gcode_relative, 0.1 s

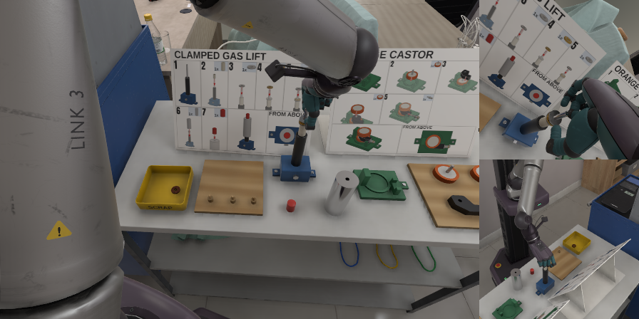R 595 -121 206, 0 0 -100, 96 28 0, 20, tips 16 22 107, 17 72 108, 6 43 74, -10 40 66, -21 39 60. Camera 111 -148 594, 61 25 -75, 34 -94 -3

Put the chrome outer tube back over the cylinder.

G91 G1 X-0.6 Y0.3 Z10.7 A0.0 B0.0 C0.0 S20.2
